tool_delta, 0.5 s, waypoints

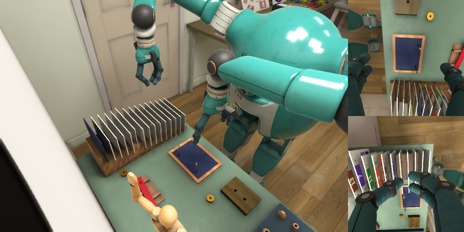R -97 456 688, 0 100 1, 78 0 63, 8, tips 0 -13 145, 12 12 146, -12 12 146. L 116 502 474, 0 100 0, -78 0 -62, 119, tips 0 69 145, 12 -68 147, -12 -68 147. Base. Camera 1472, -1 68 73, 100 1 0

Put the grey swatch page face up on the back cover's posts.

R505434564500500502501t500500500i500500500m500500500 L476506558500500500501t500500500i500500500m500500500 B500500500
